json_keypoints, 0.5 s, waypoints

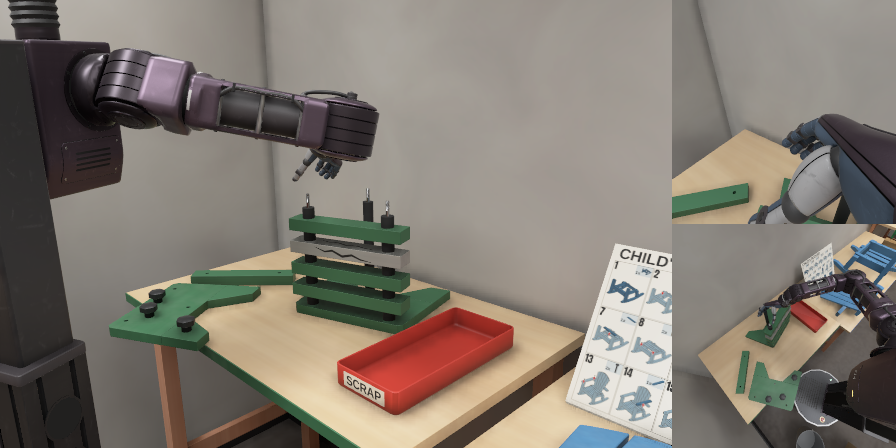R 546 -186 1070, 14 65 -75, 99 -16 4, 74, tips 13 -4 104, 17 82 105, 3 83 105, -11 83 102, -23 83 88. Base. Camera -581 -791 1290, 87 42 -26, 42 -90 -4
{"arm": {"points": [529.4, -264.3, 1160.0, 499.8, -178.7, 1068.4, 592.1, -193.9, 1072.2], "thumb": [12.7, -3.7, 104.4], "index": [17.3, 82.5, 105.2], "middle": [3.4, 82.7, 105.0], "ring": [-10.9, 83.2, 101.9], "little": [-23.1, 83.2, 88.3]}, "base": [0.0, 0.0, 0.000]}

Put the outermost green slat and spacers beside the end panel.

{"arm": {"points": [526.8, -290.8, 1142.3, 483.8, -274.4, 1021.9, 576.7, -287.1, 1023.6], "thumb": [12.6, -4.6, 104.3], "index": [17.3, 82.3, 105.2], "middle": [3.5, 83.2, 104.9], "ring": [-10.9, 83.3, 101.9], "little": [-23.1, 83.2, 88.4]}, "base": [-0.2, -0.1, 0.000]}
